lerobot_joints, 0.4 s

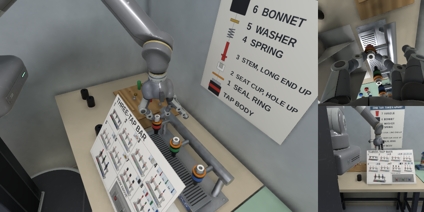R joints -27 49 -45 101 -117 -56 153, 629 -64 195, 5 1 -100, 100 0 5, 20, tips 0 -23 176, 30 94 176, 0 20 178, -30 108 170. Torso joints 886. Camera 473 -584 703, 22 73 -65, 97 -24 6
{"j1.pos": -26.8, "j2.pos": 49.3, "j3.pos": -45.4, "j4.pos": 100.9, "j5.pos": -117.0, "j6.pos": -55.8, "j7.pos": 153.0, "grip.pos": 13, "thumb_x.pos": 0.0, "thumb_y.pos": -22.7, "thumb_z.pos": 175.5, "index_x.pos": 30.3, "index_y.pos": 94.3, "index_z.pos": 176.4, "middle_x.pos": 0.0, "middle_y.pos": 20.2, "middle_z.pos": 177.8, "ring_x.pos": -30.3, "ring_y.pos": 108.0, "ring_z.pos": 170.3, "t1.pos": 886.5}

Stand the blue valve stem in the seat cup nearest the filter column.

{"j1.pos": -26.8, "j2.pos": 49.3, "j3.pos": -45.4, "j4.pos": 100.9, "j5.pos": -117.0, "j6.pos": -55.8, "j7.pos": 153.0, "grip.pos": 21, "thumb_x.pos": 0.0, "thumb_y.pos": -29.6, "thumb_z.pos": 175.5, "index_x.pos": 30.3, "index_y.pos": 114.3, "index_z.pos": 165.4, "middle_x.pos": 0.0, "middle_y.pos": 25.8, "middle_z.pos": 177.8, "ring_x.pos": -30.3, "ring_y.pos": 120.0, "ring_z.pos": 161.3, "t1.pos": 886.5}
